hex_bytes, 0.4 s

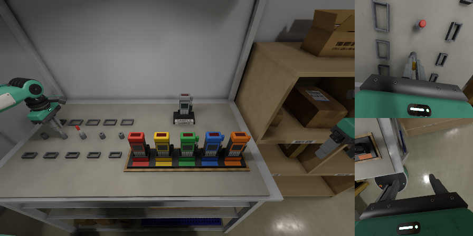R 457 352 234, 1 100 0, 100 -1 1, 80. L -557 484 463, 0 100 -1, 0 -1 -100, 10. Base. Camera 571, 0 67 74, 100 0 0

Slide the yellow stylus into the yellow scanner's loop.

80080080080080080045E8B082C4E6800800800FF9800800800
